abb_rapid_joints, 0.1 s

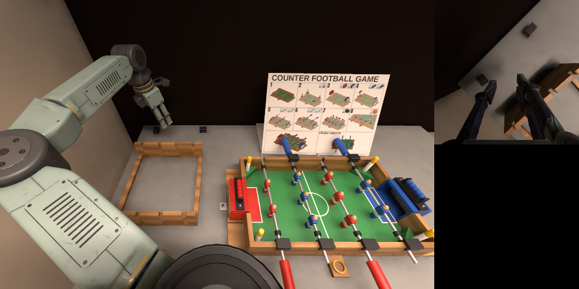R joints -65 103 88 79 72 85 30, 793 213 111, 13 -13 -98, -70 -71 1, 39. Torso joints 617. Base. Head 0 46. Camera 236 0 548, 69 0 -72, 0 -100 0
MoveAbsJ [-64.9,103.2,88.4,78.8,71.8,85.1,29.8], vmax, fine, tool0;
g_MoveTo 39.2;
Set_torso [617.4];
Set_base [0.0,0.0,0.0];
Set_head [0.0,46.1];

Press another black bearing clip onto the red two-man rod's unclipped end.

MoveAbsJ [-67.2,102.7,89.3,80.0,73.3,79.9,17.5], vmax, fine, tool0;
Set_base [0.0,-0.2,0.0];
Set_head [0.0,46.0];
